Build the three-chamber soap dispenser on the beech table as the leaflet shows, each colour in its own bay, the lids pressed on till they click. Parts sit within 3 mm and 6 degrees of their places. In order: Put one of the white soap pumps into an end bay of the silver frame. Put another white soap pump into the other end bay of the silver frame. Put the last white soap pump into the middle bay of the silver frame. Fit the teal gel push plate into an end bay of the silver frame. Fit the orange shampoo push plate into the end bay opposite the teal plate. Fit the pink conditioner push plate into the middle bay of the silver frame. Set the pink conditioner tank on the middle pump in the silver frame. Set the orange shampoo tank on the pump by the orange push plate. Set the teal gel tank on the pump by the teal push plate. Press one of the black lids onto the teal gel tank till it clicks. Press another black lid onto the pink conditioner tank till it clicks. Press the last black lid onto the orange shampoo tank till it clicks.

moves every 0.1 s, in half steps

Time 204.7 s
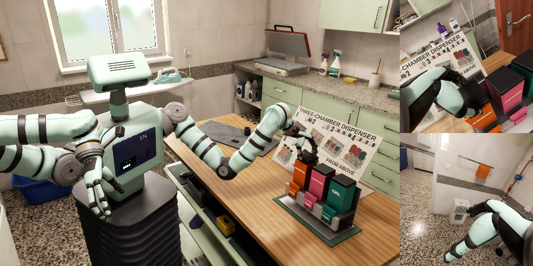C525 R447603383545588487493489401081t513490603i518589604m503590605e358562389 L597634481515594469411500455051t513491605i517428605m503427605e522649489

hold
L496496501
hold
hold
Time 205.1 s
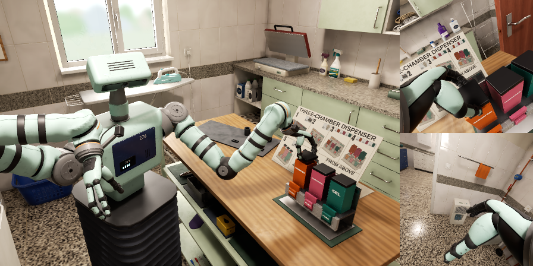C525 R447603383545588487493489401081t513490603i518589604m503590605e358562389 L597633481516594469411500455051t513491605i517428605m503427605e522649488

L499502502t501459486m501516497
L499506502502500499500
L499508502
L499508502
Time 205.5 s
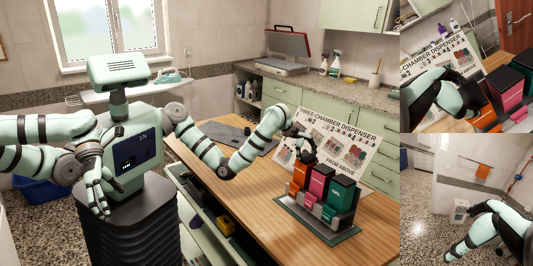C525 R447603383545588487493489401081t513490603i518589604m503590605e358562389 L597635481516594470411501455052t509492604i517428605m503427605e522650489

L499510502
L499508502t506458486i500528494
L501508502501500502500
hold
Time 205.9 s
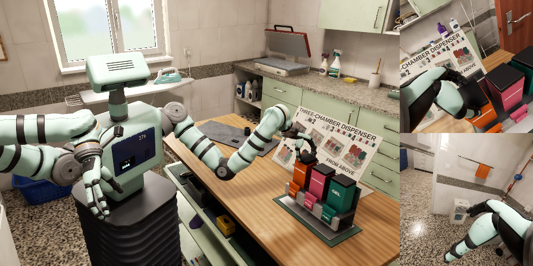C525 R446603383546588487493489401081t513490603i518589604m503590605e358562389 L596636481516594470411500455052t511491604i518428605m504427605e522651489

hold
L500500500
L500492500500500500500
L499486502t506458486
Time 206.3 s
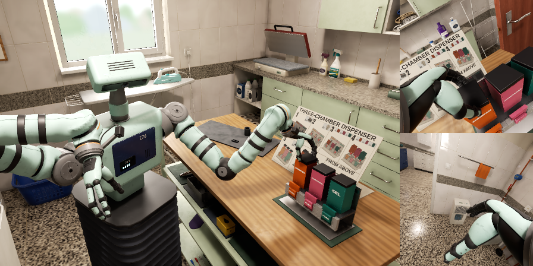C525 R447603383545588487493489401081t513490603i518589604m503590605e358562389 L597635481515594470411500455052t511492604i518428605m504427605e522650489

L497480503
hold
hold
hold
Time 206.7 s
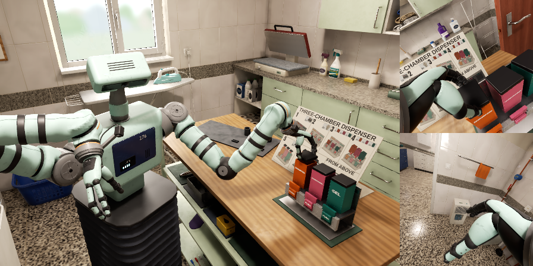C525 R447603383546588487493489401081t513490603i518589604m503590605e358562389 L596633481515594470411500455052t512492604i518428605m504427605e522649488

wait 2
L499496502
L499498502500498500500
L501504504498494501500
L503508503498492501500
